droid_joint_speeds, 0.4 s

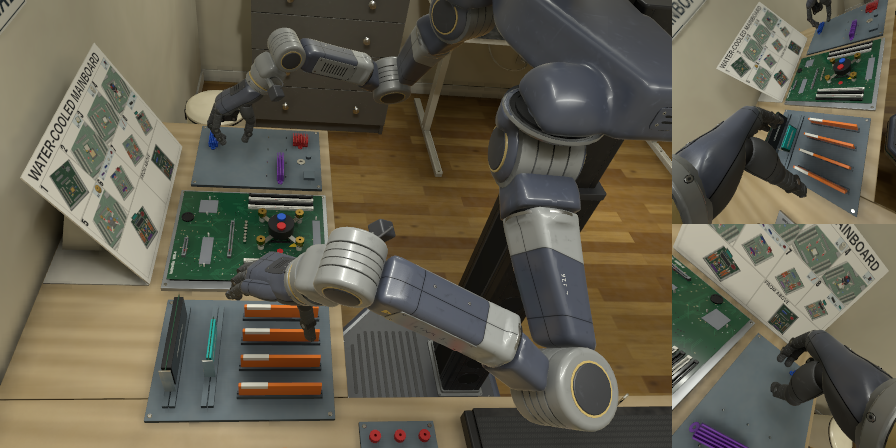R joints 58 36 -69 100 26 -75 15, 522 -228 85, 0 1 -100, 100 9 0, 33, tips 15 23 125, 24 71 126, 6 71 125, -10 40 66, -22 39 59. L joints 86 62 -73 108 86 -81 -30, 413 309 192, 0 0 -100, -71 70 0, 96, tips 15 12 123, 21 -106 124, 4 -106 125, -13 -107 122, -28 -104 102. Torso joints 608. Base. Camera 424 746 825, -12 -69 -72, -99 6 10

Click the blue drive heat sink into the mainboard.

[-0.06, 0.33, 0.31, -0.63, 0.34, 0.23, -0.33, 0.66, 0.000, 0.000, 0.000, 0.000, 0.000, 0.000, 0.000, 0.000, 0.000, 0.000, 0.000, 0.000, 0.000, 0.000, 0.000, 0.00, 0.00, 0.00, 0.00, 0.00, 0.00, 0.00, 0.00, 0.000, 0.000, 0.000, 0.000, 0.000, 0.000, 0.000, 0.000, 0.000, 0.000, 0.000, 0.000, 0.000, 0.000, 0.000, 0.000, 0.000, 0.000, 0.000]
